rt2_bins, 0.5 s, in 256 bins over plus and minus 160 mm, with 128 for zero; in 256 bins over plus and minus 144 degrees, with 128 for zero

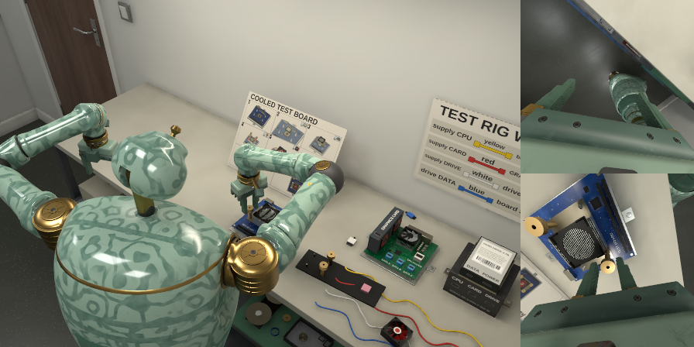R 493 -96 933, 0 0 -100, -79 62 0, 32. L 396 340 1064, 0 0 -100, 0 -100 0, 110. Base. Camera -532 -437 1981, 73 22 -64, 27 -96 -2

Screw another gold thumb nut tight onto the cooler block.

0 128 128 128 128 128 182 180 128 128 128 128 128 128 0 128 128 128
